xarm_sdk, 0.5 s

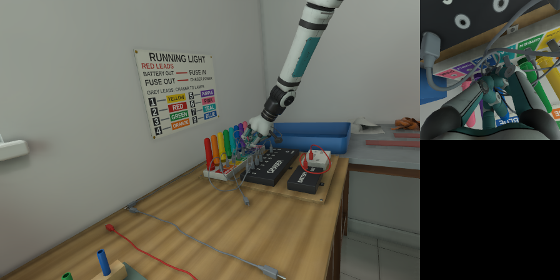R 685 -264 67, 62 0 -79, 77 24 60, 23, tips 0 31 92, 11 0 142, 10 -6 122, 7 -15 111, -11 -1 142. Base. Camera 308 489 319, 59 -77 -24, -80 -58 -13
arm.set_servo_cartesian([685.0, -263.6, 66.6, 142.9, 8.7, 100.9])
arm.set_gripper_position(125)
arm.move_thumb(0.0, 30.6, 92.5)
arm.move_index(11.1, 0.5, 142.3)
arm.move_middle(9.7, -6.1, 121.6)
arm.move_ring(6.8, -15.5, 110.6)
arm.move_little(-11.2, -0.7, 142.0)
base.move(0.0, 0.0, 0.0)

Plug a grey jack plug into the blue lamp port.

arm.set_servo_cartesian([684.3, -263.8, 56.4, 142.9, 8.7, 100.9])
arm.set_gripper_position(128)
arm.move_thumb(0.0, 27.6, 100.0)
arm.move_index(-2.6, 0.7, 134.0)
arm.move_middle(6.2, -9.1, 116.5)
arm.move_ring(12.9, -17.9, 99.6)
arm.move_little(1.4, 1.0, 133.9)
base.move(0.0, -0.1, 0.0)
